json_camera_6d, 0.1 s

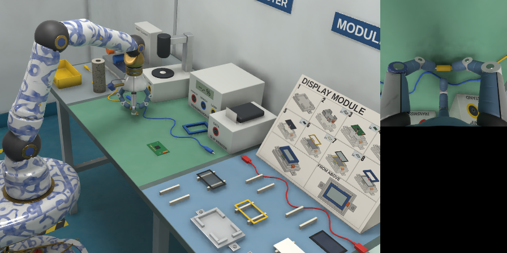R -206 -62 1676, -6 86 51, -7 -52 85, 36, tips 0 -26 133, 23 13 132, -23 13 132. Base. Camera 847, 6 -85 -52
{"arm": {"position": [-0.206, -0.062, 1.676], "rotation": [-0.996, -0.017, -0.091, -0.069, -0.517, 0.853], "gripper": 0.036, "thumb": [0.000, -0.026, 0.133], "index": [0.023, 0.013, 0.132], "middle": [-0.023, 0.013, 0.132]}, "base": [0.000, 0.000, 0.000]}

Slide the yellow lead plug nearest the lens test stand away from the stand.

{"arm": {"position": [-0.208, -0.052, 1.682], "rotation": [-0.995, -0.014, -0.096, -0.075, -0.516, 0.853], "gripper": 0.036, "thumb": [0.000, -0.025, 0.133], "index": [0.022, 0.012, 0.132], "middle": [-0.022, 0.012, 0.132]}, "base": [0.000, 0.000, 0.000]}
